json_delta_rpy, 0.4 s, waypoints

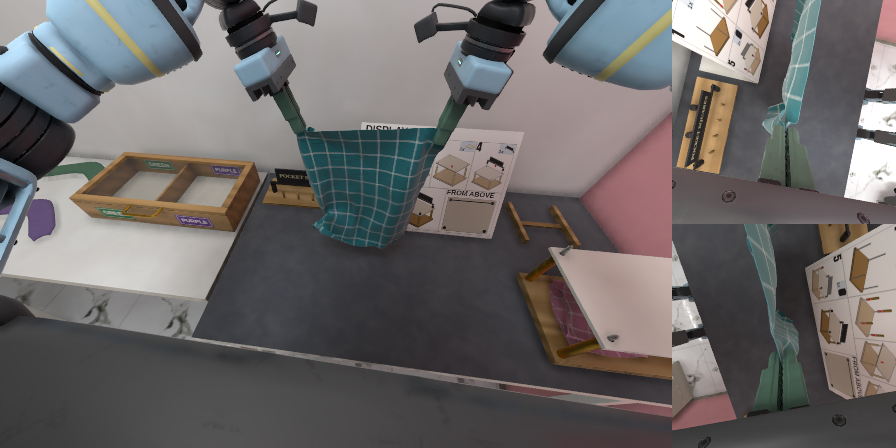R 550 -115 1168, -1 14 -99, 100 0 -1, 2. L 552 137 1170, 0 -37 -93, -100 -1 0, 2. Base. Head 8 50. Camera 146 10 1387, 64 9 -77, 14 -99 0

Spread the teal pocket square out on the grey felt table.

{"right": {"position": {"x": 32.8, "y": -10.4, "z": -27.4}, "rotation": {"roll": 0.1, "pitch": 0.1, "yaw": 0.3}, "grip": 0.00}, "left": {"position": {"x": 33.3, "y": -6.8, "z": -23.7}, "rotation": {"roll": 0.9, "pitch": -0.2, "yaw": 0.0}, "grip": 0.00}, "base": {"forward": 0.0, "left": -0.1, "turn_left": 0.0}, "head": {"pan": 0.0, "tilt": -0.1}}
